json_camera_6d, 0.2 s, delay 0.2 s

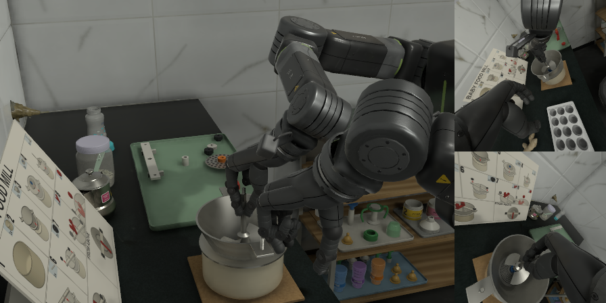R 30 94 860, -5 90 42, -79 -30 54, 0, tips 15 40 124, 23 51 126, 5 56 125, -10 43 56, -22 42 51. L 90 120 619, 1 91 42, 65 32 -69, 44, tips 15 -18 124, 24 -77 125, 7 -76 126, -10 -40 66, -22 -39 60. Base. Camera 589, -1 -91 -41
{"right": {"position": [0.030, 0.094, 0.860], "rotation": [-0.615, 0.304, -0.728, -0.787, -0.300, 0.539], "gripper": 0.000, "thumb": [0.015, 0.040, 0.124], "index": [0.023, 0.051, 0.126], "middle": [0.005, 0.056, 0.125], "ring": [-0.010, 0.043, 0.056], "little": [-0.022, 0.042, 0.051]}, "left": {"position": [0.090, 0.120, 0.619], "rotation": [0.763, -0.275, 0.585, 0.646, 0.316, -0.695], "gripper": 0.044, "thumb": [0.015, -0.018, 0.124], "index": [0.024, -0.077, 0.125], "middle": [0.007, -0.076, 0.126], "ring": [-0.010, -0.040, 0.066], "little": [-0.022, -0.039, 0.060]}, "base": [0.000, 0.000, 0.000]}

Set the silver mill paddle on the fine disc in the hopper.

{"right": {"position": [0.029, 0.099, 0.863], "rotation": [-0.615, 0.305, -0.728, -0.787, -0.302, 0.538], "gripper": 0.000, "thumb": [0.014, 0.049, 0.121], "index": [0.023, 0.049, 0.125], "middle": [0.006, 0.049, 0.122], "ring": [-0.010, 0.043, 0.056], "little": [-0.022, 0.042, 0.051]}, "left": {"position": [0.090, 0.121, 0.619], "rotation": [0.763, -0.276, 0.584, 0.646, 0.316, -0.695], "gripper": 0.043, "thumb": [0.015, -0.018, 0.124], "index": [0.023, -0.076, 0.125], "middle": [0.007, -0.076, 0.126], "ring": [-0.010, -0.040, 0.066], "little": [-0.021, -0.039, 0.060]}, "base": [0.000, 0.000, 0.000]}
